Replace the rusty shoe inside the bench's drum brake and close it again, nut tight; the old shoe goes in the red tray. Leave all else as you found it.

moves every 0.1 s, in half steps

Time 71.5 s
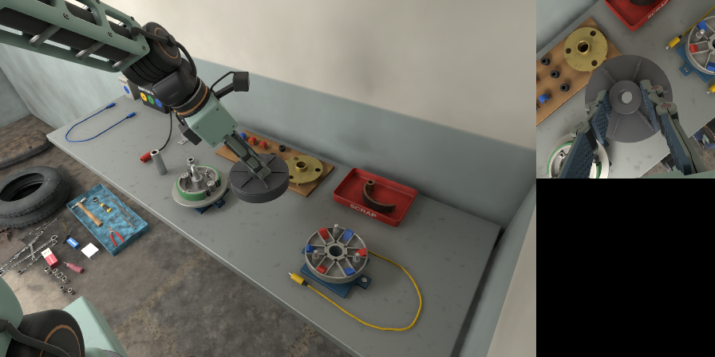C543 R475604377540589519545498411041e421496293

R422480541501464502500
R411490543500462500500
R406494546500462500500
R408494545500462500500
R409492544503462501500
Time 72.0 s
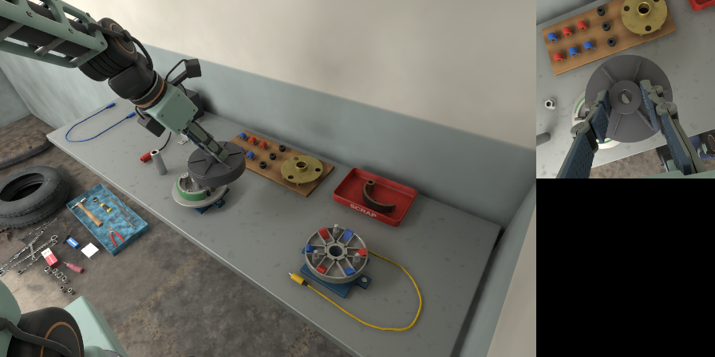C543 R451604389531590531574498432041e420495291

R411496543504464500500
R426510536503468498500
R442526528502476499500
R470536512502488499500e481508529
R489536502e483508525
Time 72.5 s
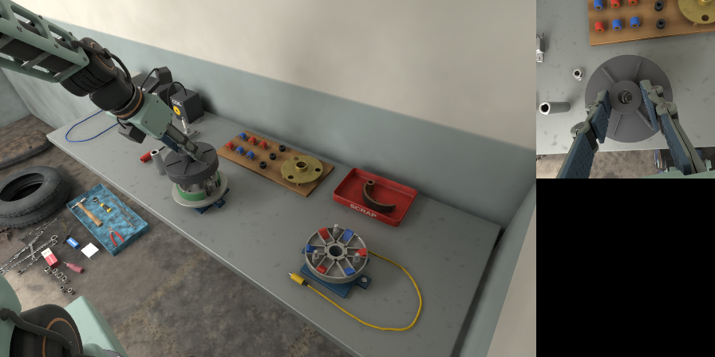C543 R436611397524589539587499450041e416497296

R498522497
hold
hold
R501494497
hold
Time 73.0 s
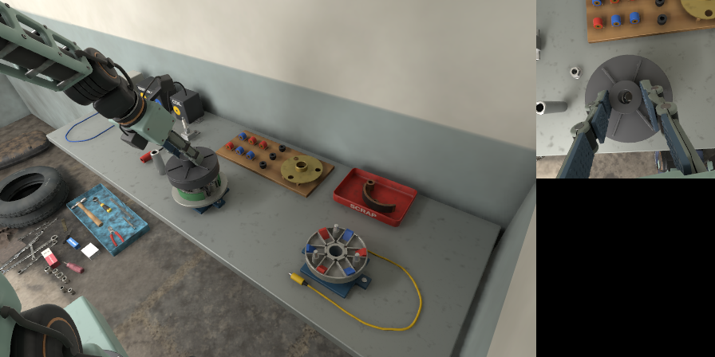C543 R436613397524589539586499450041e415497298

hold
hold
hold
R501492497
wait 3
R500500500
